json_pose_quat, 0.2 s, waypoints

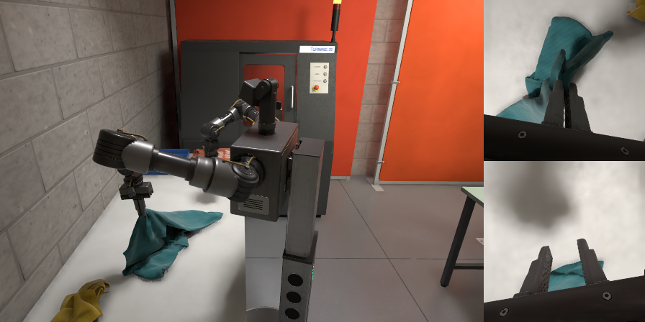R 436 -351 133, -2 6 -100, -95 -31 0, 34. L 478 223 259, -11 -3 -99, 96 27 -11, 4. Base. Camera -222 1132 934, 29 -88 -39, -95 -31 1
{"right": {"position": [0.436, -0.351, 0.133], "rotation": [0.019, -0.810, 0.585, 0.026], "gripper": 0.034}, "left": {"position": [0.478, 0.223, 0.259], "rotation": [0.033, -0.603, -0.796, 0.046], "gripper": 0.004}, "base": [0.000, 0.000, 0.000]}

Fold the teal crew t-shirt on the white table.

{"right": {"position": [0.437, -0.345, 0.138], "rotation": [0.024, -0.810, 0.585, 0.034]}, "left": {"position": [0.467, 0.232, 0.286], "rotation": [0.026, -0.600, -0.799, 0.034], "gripper": 0.006}}
